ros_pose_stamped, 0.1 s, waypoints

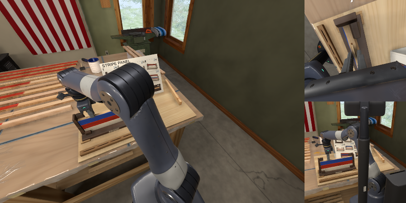R 495 263 156, 0 0 -100, 100 1 0, 14. Base. Camera 16 122 628, 66 -28 -70, -39 -92 0
pose: {position: {x: 0.4953, y: 0.2629, z: 0.1562}, orientation: {x: 0.703, y: 0.711, z: -0.001, w: 0.001}}
gripper: {position: 0.0135}
base: {forward: 0.0000, left: 0.0000, turn_left: 0.000}

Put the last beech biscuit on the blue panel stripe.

pose: {position: {x: 0.4926, y: 0.2558, z: 0.1734}, orientation: {x: 0.703, y: 0.711, z: 0.002, w: 0.000}}
base: {forward: 0.0000, left: 0.0009, turn_left: 0.000}
